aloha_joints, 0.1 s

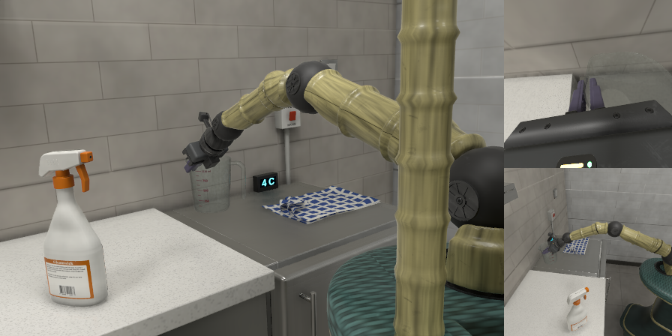R joints -20 66 13 49 0 12 -19, 820 379 149, 68 45 -57, 59 -81 6, 9. Torso joints 683. Camera -432 353 401, 97 -11 -21, -13 -99 -5
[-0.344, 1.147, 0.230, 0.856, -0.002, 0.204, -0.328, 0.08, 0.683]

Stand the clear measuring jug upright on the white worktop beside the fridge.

[-0.344, 1.100, 0.221, 0.886, -0.002, 0.219, -0.321, 0.00, 0.683]
